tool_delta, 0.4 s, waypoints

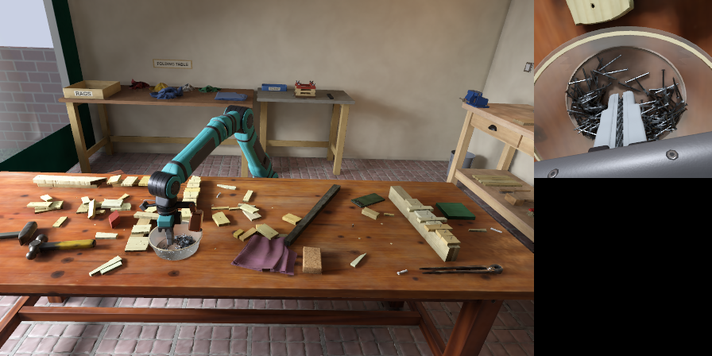R -321 740 990, 0 100 0, -6 0 100, 3. Base. Camera 1543, 2 44 90, 100 -4 0

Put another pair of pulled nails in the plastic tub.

R501499500500500500522 B500500500
